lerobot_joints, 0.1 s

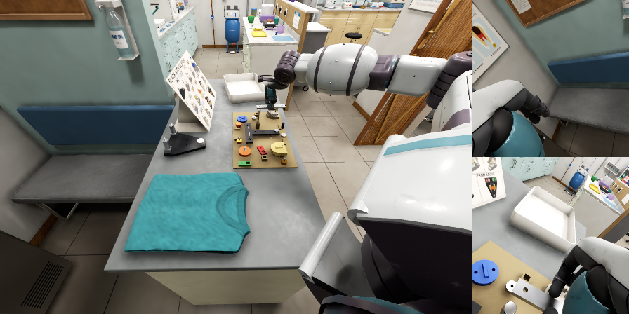R joints 112 94 -98 100 56 -59 62, 597 -751 112, 1 -1 -100, 72 -70 1, 7, tips 24 36 133, 27 73 135, 9 55 80. L joints 107 38 -45 106 61 -111 49, 720 175 467, 1 0 -100, -100 0 -1, 119, tips 22 14 152, 30 -130 154, 6 -130 154. Torso joints 481. Base. Head -47 45. Camera 170 -59 567, 48 -51 -71, -73 -68 0
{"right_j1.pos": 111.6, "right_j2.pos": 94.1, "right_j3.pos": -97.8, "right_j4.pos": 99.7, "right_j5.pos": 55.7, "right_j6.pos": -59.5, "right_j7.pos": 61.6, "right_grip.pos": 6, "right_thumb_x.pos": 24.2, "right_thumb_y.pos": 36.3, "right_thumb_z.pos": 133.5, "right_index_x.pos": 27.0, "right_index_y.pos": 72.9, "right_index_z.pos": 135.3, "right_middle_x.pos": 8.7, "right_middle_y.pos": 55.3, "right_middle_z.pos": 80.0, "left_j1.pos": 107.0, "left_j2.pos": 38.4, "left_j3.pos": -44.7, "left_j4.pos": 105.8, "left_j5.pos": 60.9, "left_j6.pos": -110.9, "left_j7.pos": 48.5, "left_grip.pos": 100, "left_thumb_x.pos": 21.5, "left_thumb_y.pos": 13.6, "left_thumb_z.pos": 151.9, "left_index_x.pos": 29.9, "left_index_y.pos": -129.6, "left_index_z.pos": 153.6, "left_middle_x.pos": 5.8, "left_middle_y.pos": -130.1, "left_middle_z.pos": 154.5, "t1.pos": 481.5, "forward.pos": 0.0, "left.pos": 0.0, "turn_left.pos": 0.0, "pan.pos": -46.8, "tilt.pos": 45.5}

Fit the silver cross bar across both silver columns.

{"right_j1.pos": 119.9, "right_j2.pos": 94.9, "right_j3.pos": -99.7, "right_j4.pos": 102.3, "right_j5.pos": 61.1, "right_j6.pos": -61.7, "right_j7.pos": 50.5, "right_grip.pos": 0, "right_thumb_x.pos": 24.2, "right_thumb_y.pos": 39.5, "right_thumb_z.pos": 132.0, "right_index_x.pos": 27.8, "right_index_y.pos": 68.4, "right_index_z.pos": 133.1, "right_middle_x.pos": 8.6, "right_middle_y.pos": 55.3, "right_middle_z.pos": 79.9, "left_j1.pos": 106.9, "left_j2.pos": 38.5, "left_j3.pos": -44.8, "left_j4.pos": 105.8, "left_j5.pos": 60.9, "left_j6.pos": -110.8, "left_j7.pos": 48.6, "left_grip.pos": 100, "left_thumb_x.pos": 21.5, "left_thumb_y.pos": 13.6, "left_thumb_z.pos": 151.9, "left_index_x.pos": 29.9, "left_index_y.pos": -129.6, "left_index_z.pos": 153.6, "left_middle_x.pos": 5.8, "left_middle_y.pos": -130.1, "left_middle_z.pos": 154.5, "t1.pos": 482.3, "forward.pos": 0.0, "left.pos": -0.1, "turn_left.pos": 0.0, "pan.pos": -46.8, "tilt.pos": 45.5}
